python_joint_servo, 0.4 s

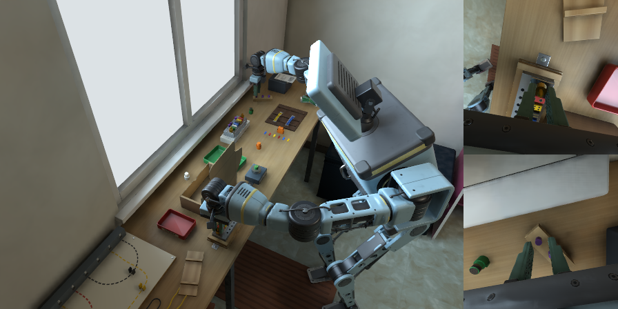R joints 107 93 -95 40 105 -78 -14, 234 -851 832, 0 -1 -100, -66 -75 0, 25. L joints 115 2 -89 47 86 -88 99, 636 34 841, -1 0 -100, 80 -60 -1, 18. Torso joints 367. Base. Camera 756 835 1941, -16 -73 -67, -97 22 -1
right.servo_j([1.860, 1.625, -1.663, 0.697, 1.831, -1.365, -0.236])
right.gripper.move(0.025)
left.servo_j([2.003, 0.031, -1.559, 0.825, 1.508, -1.527, 1.726])
left.gripper.move(0.018)
torso.move(0.367)
base.move(0.000, 0.000, 0.000)

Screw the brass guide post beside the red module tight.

right.servo_j([1.862, 1.625, -1.660, 0.694, 1.829, -1.368, -0.237])
left.servo_j([2.012, 0.026, -1.572, 0.823, 1.516, -1.525, 0.927])
left.gripper.move(0.000)
torso.move(0.366)
